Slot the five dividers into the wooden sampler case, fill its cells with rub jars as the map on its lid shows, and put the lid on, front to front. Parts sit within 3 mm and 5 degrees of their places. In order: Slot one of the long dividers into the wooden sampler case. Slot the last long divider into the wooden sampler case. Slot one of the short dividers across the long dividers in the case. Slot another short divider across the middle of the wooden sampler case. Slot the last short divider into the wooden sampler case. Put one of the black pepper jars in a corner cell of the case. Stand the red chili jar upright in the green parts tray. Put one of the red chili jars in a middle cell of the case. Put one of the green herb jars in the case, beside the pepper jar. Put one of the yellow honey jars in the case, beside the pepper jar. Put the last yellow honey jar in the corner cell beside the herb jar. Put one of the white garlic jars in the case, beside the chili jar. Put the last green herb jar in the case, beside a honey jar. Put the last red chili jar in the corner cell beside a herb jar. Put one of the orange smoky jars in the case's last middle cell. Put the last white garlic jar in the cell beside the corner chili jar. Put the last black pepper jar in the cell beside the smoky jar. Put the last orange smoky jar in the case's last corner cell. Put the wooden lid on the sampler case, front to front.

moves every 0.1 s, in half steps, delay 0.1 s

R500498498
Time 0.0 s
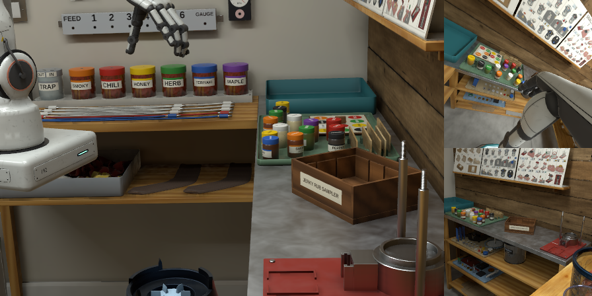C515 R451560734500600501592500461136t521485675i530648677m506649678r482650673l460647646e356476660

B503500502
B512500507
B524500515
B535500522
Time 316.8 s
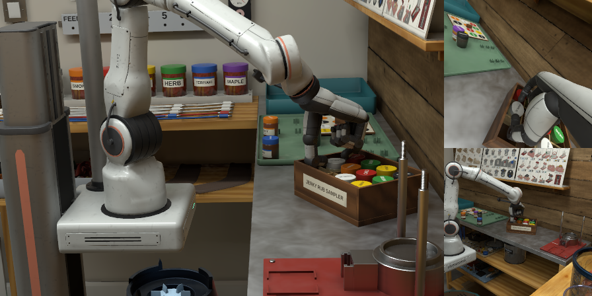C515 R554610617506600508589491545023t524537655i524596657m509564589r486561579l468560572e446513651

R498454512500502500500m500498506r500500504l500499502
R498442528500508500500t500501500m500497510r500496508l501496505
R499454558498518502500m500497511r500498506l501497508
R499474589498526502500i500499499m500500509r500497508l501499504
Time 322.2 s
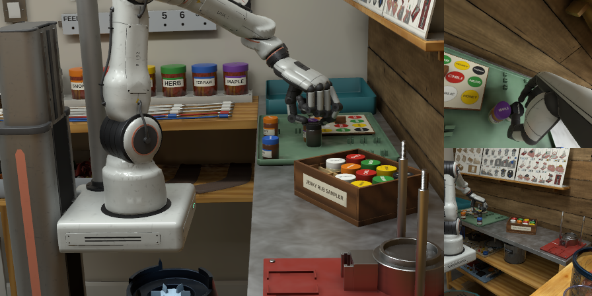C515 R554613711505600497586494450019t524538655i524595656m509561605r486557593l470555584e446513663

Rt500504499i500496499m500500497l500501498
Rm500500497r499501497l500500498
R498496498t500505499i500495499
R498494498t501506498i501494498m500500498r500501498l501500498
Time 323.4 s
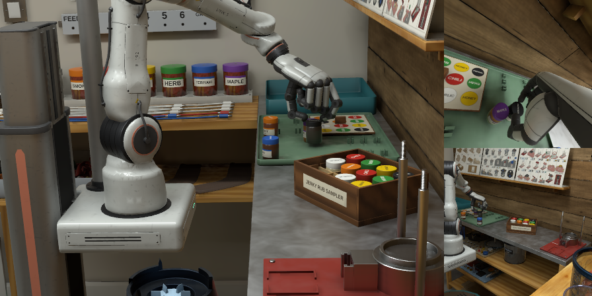C515 R554610711505600497586494450019t524539655i524594657m509562594r486559583l470558576e445513663

Rt501512495i502488495
Ri502487495r500501501l501500501
Rt501513495m500500501r500500501
Rt501514495i502486494
hold
R498496498t501515494i502485493
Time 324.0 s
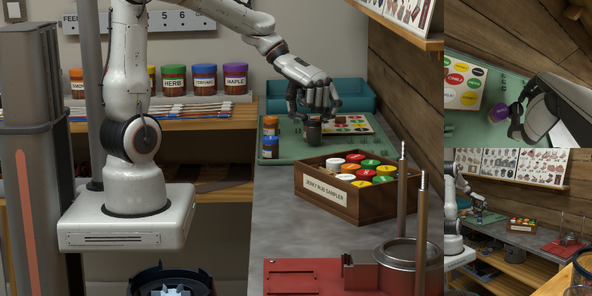C515 R554610711505600497586494450019t524539655i524594657m509563593r486559583l469558575e445513663

R498486498
R498472500t501516494i503484493m500500499
R500450500
R499434496t501518493i503483492r499501499l500500499
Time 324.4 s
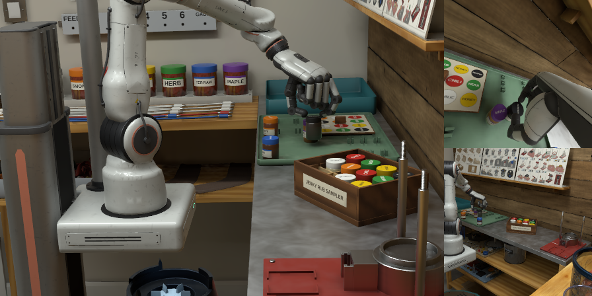C515 R554607712505600497586494450019t524539655i524594657m509563593r486559583l469558575e444513662

R499426478502502500500
R498432455502504500500
R495454427500508500500t502519492i504481491m500500498r500501498
R492480406500512500500
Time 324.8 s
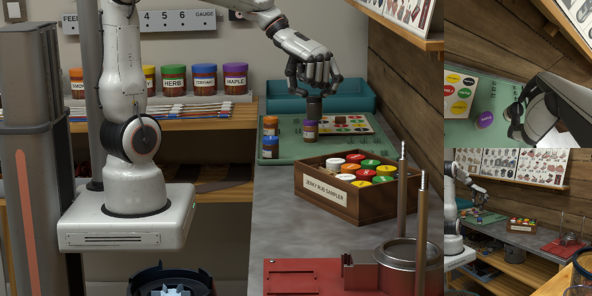C515 R554591703506600498585494447019t524539655i524594657m509563592r485560582l469558574e437512656

R493496396500514500500t502521492i504480491l501501499
R493498392500514498500
R493498392498514498500t502522491i503479490m500501499r500501499l500501499
R492498390498514498500
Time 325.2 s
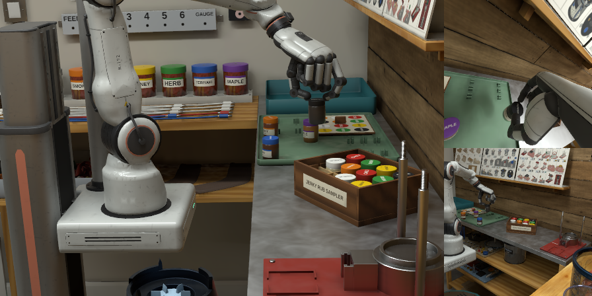C515 R553591680506600498579494439019t524539656i525594657m509563590r486561581l469559573e427513652

R493500394498514498500
R493500394498516500500
R493500392498516500500
R493498392498514498500
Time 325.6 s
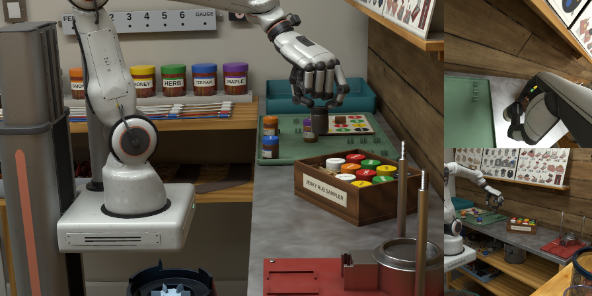C515 R552591657506600499572495431019t524539656i525594657m509564590r486561580l469560573e420514653

R493498394498514498500
R493500394498514498500
R493500394496514498500
R493500392496516498500
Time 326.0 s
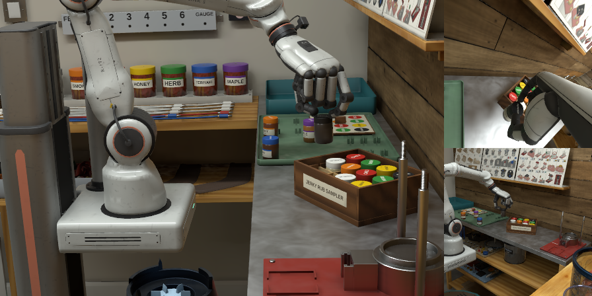C515 R550591633507600499565494424019t524539656i525594657m509564590r486561580l469560573e417515658

R493498396498516500500
R495498399498514500500
R495500409496512498500
R496502421496510498500
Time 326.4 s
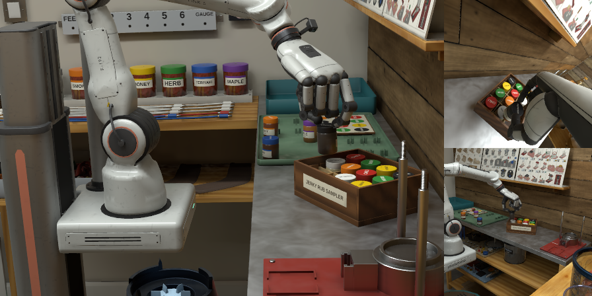C515 R549591612507600499557495418019t524539656i525594657m509564590r486561580l469560573e422514662

R496500437498508500500
R496502451498508500500
R498504469
R500504486
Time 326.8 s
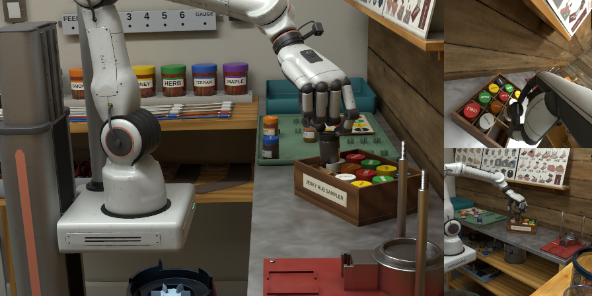C515 R549591601508600499553495416019t524539656i525594657m509564590r486561580l469560573e425513662

R501504494
hold
R500500500498502500500
hold
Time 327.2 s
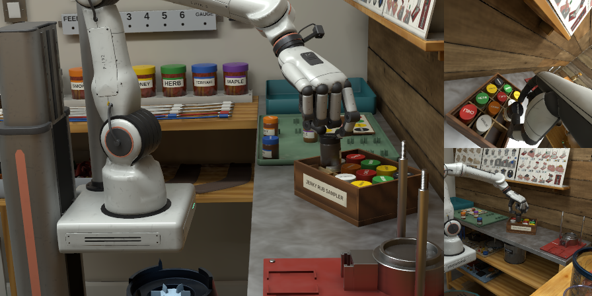C515 R549592600508600497553494415019t524539656i525594657m509564590r486561580l469560573e426513662

hold
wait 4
R500500502
hold
hold
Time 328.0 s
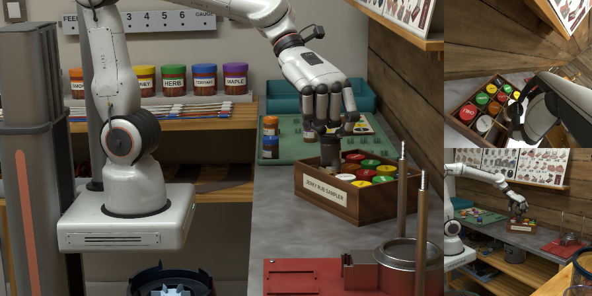C515 R549592601508600497553493415019t524539656i525594657m509564590r486561580l469560573e426513662

hold
R498508500500500502500
R500518500498500504500
R500534500498500504500
R500544500498498504500
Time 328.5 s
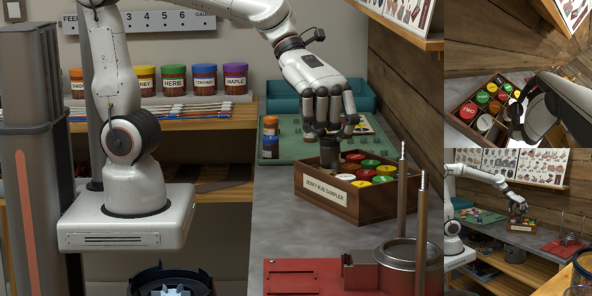C515 R549595601506600496553493415019t524539656i525594657m509564590r486561580l469560573e427513661

R500550502
R498550502498500500500
R498542500t503522491m500500499r500500499l501500499
R498532500
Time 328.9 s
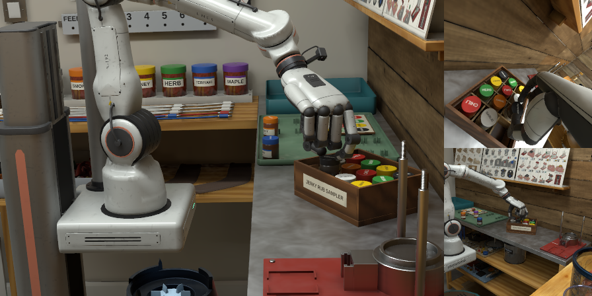C515 R549606601505600495553493416019t524539656i525594657m509564590r486561580l469560573e430513660

R500520500
R500514500
hold
R498502500
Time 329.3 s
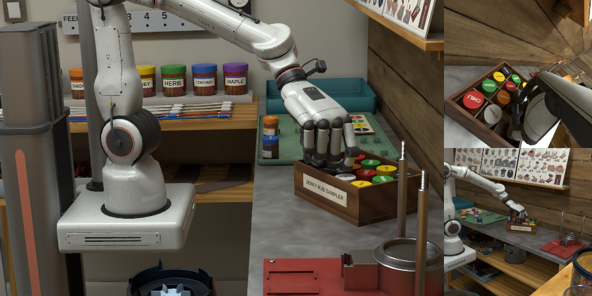C515 R549610601505600495553493416019t525539655i525594657m509564589r486561579l469560572e431513660

hold
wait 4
Rt501511496i501489495
Rt500500499i500499500
Rt500499500i500501500
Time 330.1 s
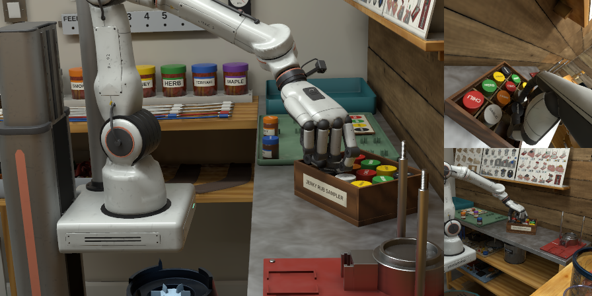C515 R549610601505600495553493416019t525539655i524594657m509564589r486561579l469560572e431513660

Rt500498500i501502500
R498500500i500502500
hold
R500494500
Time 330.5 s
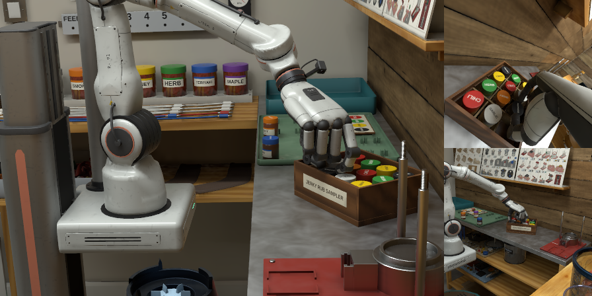C515 R549610601505600495553493416022t525537655i525596657m509564589r486561579l469560572e431513660

R500484500
R499466504m500499505r500498503l501498503
R496448514500498500500t499500500m500498510r500496505l500498505
R493446537500494500500m500497511r500497509l501497508
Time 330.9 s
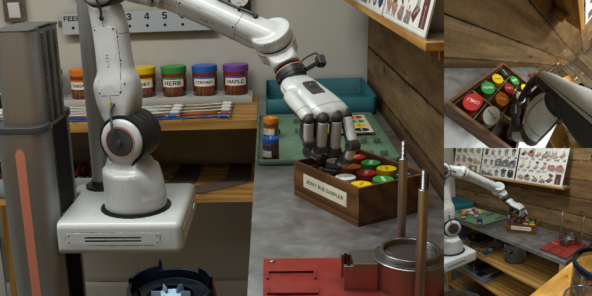C515 R549604602505600494554492416022t525537655i524596657m509563594r486559582l469558575e428513661

R490464567502488500500m500499510r500499505l501498507
R487482591502484502500m500500506r500500503l500500504
R483494601500484502500t500500499i499500499m500501504r500500503l500500502
R483500603502484502500l500500503
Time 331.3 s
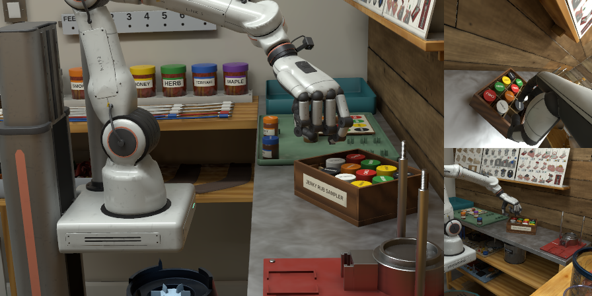C515 R546598620506600494562492422021t524537655i524596657m509562604r486557588l469557581e417515661

R483502603502482502500r500500503l501499503
R483502603504482502500m500500501r500500503
R483502603504482502500r500500503
R485502601504482502500
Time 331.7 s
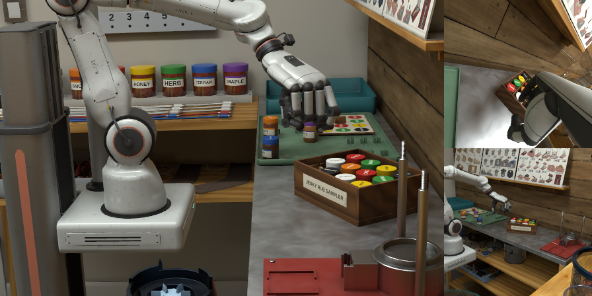C515 R542598639506600494570492429021t524537654i524597656m509562605r486557592l470556584e411517656

R485502603504482502500
R485502601504482502500l500500501
R483502603504482502500
R483502603504482502500
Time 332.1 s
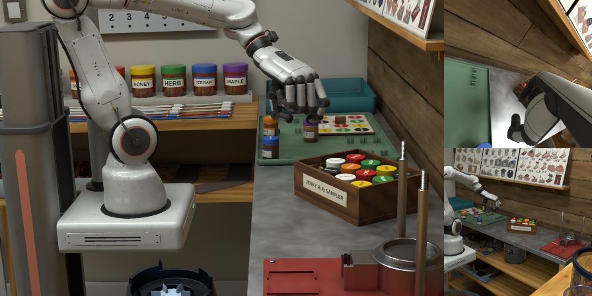C515 R538598664507600495579491440021t524537654i524597656m509562605r486557594l469556585e410518646

R485500605504482502500
R485500603504482502500
R485502603504482502500
R485502605504482502500
